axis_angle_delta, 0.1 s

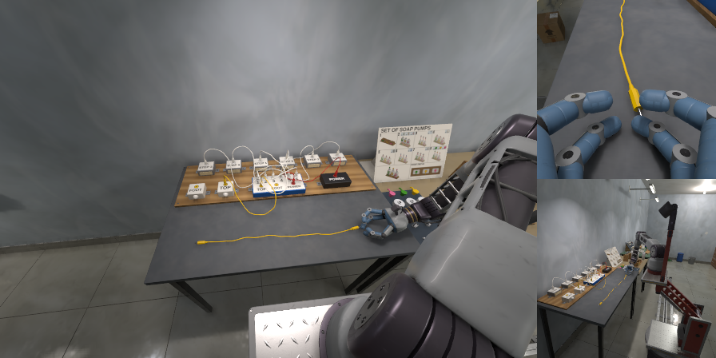R 575 -253 27, 4 87 -50, 100 -5 0, 22, tips 18 -19 131, 18 19 130, -18 12 146, -18 -14 146. Base. Head -6 45. Camera 231 182 692, 71 -7 -70, -10 -100 0

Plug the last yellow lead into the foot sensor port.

position: 0.0 0.0 0.0; thumb: 0.0 0.0 0.0; index: 0.0 0.0 0.0; middle: 0.0 0.1 0.1; ring: 0.0 0.0 0.1
base: 0.0 0.0 0.0
head: -0.1 0.0
